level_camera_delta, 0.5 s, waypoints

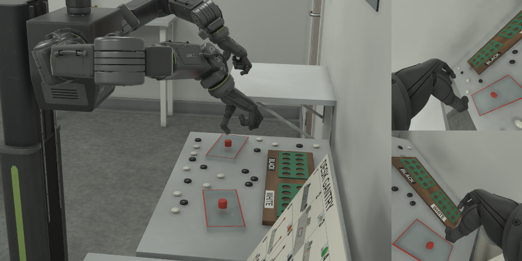R 116 480 1347, 0 100 0, 100 0 9, 31, tips 13 6 99, 14 62 91, 5 37 62, -9 33 56, -18 32 50. L 122 443 1751, -1 100 0, -98 -1 20, 31, tips 13 -6 99, 14 -62 91, 5 -37 62, -9 -34 55, -18 -32 51. Base. Camera 1456, 0 33 94, 100 -1 0

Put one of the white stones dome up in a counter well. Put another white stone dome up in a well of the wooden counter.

R438565520501472501489t499507491i500496499m500500500r500501499l500500500 L537580525500504499490t499493491i500504499m500500500r500500500l500500500 B500500500
